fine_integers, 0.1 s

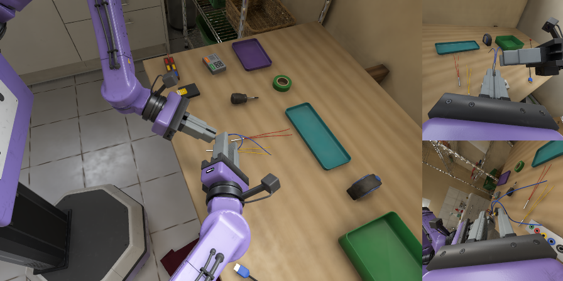R 566 -80 178, 26 94 -23, 57 -34 -75, 26. L 536 -37 159, 82 -44 -37, -45 -89 7, 5. Camera 458 -369 676, 13 52 -85, 98 -20 3
56569,-7975,17766,-18099,-3909,-6823,2625,53600,-3696,15880,23191,-4924,15426,468

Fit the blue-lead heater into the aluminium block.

56653,-6948,17443,-18053,-3809,-6817,2625,53609,-3723,15881,23191,-4928,15426,11
